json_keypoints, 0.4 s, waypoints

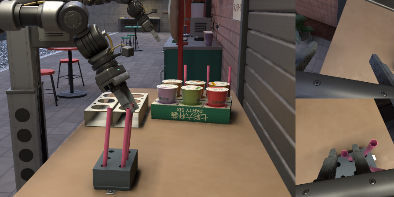R 310 -668 209, 50 -21 -84, -36 -93 2, 30. L 533 450 307, 61 -5 -79, -9 -100 -1, 104. Base. Camera 252 -1611 469, 10 97 -24, 99 -11 0
{"right": {"points": [249.6, -643.6, 310.4, 318.5, -645.1, 209.0, 300.6, -691.8, 209.8]}, "left": {"points": [459.9, 455.9, 401.8, 528.0, 388.3, 306.8, 538.8, 511.6, 307.5]}, "base": [0.0, 0.0, 0.000]}

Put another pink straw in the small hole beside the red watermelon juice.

{"right": {"points": [249.2, -642.8, 308.9, 318.2, -644.3, 207.6, 300.2, -690.9, 208.4]}, "left": {"points": [460.0, 456.1, 401.4, 528.1, 388.6, 306.4, 538.9, 511.9, 307.1]}, "base": [-0.1, 0.0, 0.000]}
